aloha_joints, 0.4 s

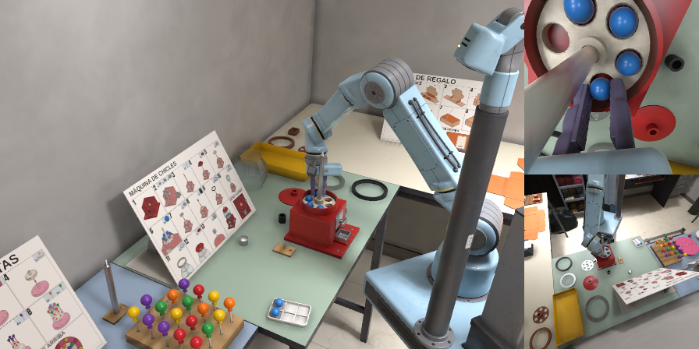R joints -39 35 -22 106 10 66 6, 469 215 134, -25 10 -96, 39 92 0, 20. Torso joints 510. Base. Camera -616 843 918, 80 -33 -50, -38 -92 0
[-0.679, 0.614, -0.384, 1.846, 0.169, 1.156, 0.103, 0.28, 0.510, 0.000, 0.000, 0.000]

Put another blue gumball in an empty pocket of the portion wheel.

[-0.677, 0.621, -0.382, 1.845, 0.172, 1.151, 0.102, 0.25, 0.510, 0.000, 0.000, 0.000]
